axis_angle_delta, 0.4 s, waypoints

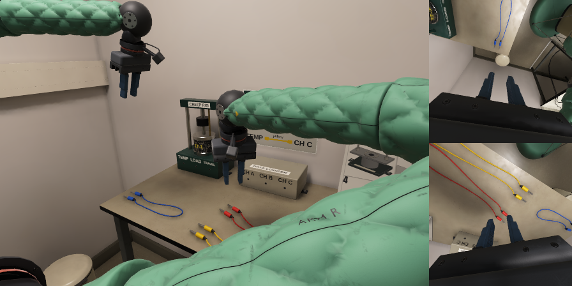R 594 -272 1066, 12 7 -99, -53 85 0, 28. L 591 69 1299, 3 34 -94, -100 8 -1, 28. Base. Camera 22 -505 1388, 84 42 -33, 44 -90 -4

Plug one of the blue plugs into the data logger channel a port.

right position: 1.9 14.8 -3.9; rotation: 0.20 -0.20 0.96 16.3
left position: 0.1 0.2 0.0; rotation: 0.23 0.22 0.95 1.4
base: 0.0 0.0 0.0
